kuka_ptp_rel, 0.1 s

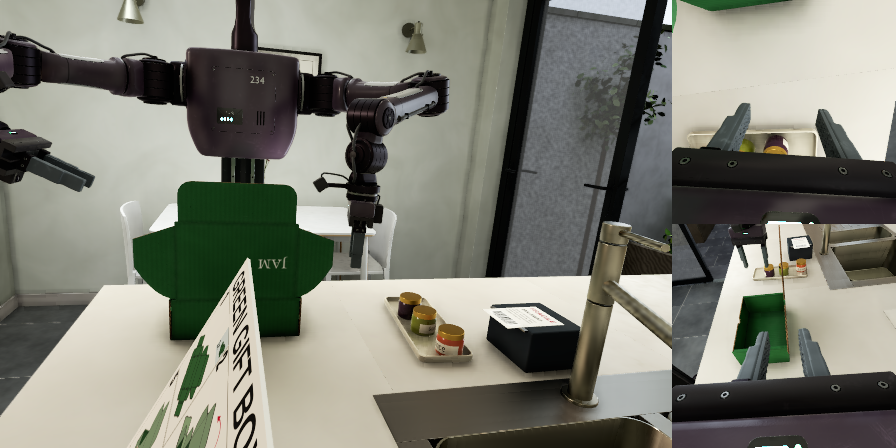R joints 93 56 -101 67 -55 67 31, 580 -243 279, 1 90 -43, 100 -1 0, 30. L joints 94 51 -106 101 -74 0 39, 484 234 126, 3 -4 -100, -98 20 -3, 70. Torso joints 888. Base. Camera 1302 9 388, -95 21 -22, 20 98 7

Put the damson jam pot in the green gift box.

R: PTP_REL {A1 -0.01, A2 -0.19, A3 -0.01, A4 -0.20, A5 0.02, A6 0.02, A7 0.03}
L: PTP_REL {A1 2.86, A2 0.60, A3 -4.26, A4 -1.43, A5 1.78, A6 1.78, A7 -8.39}
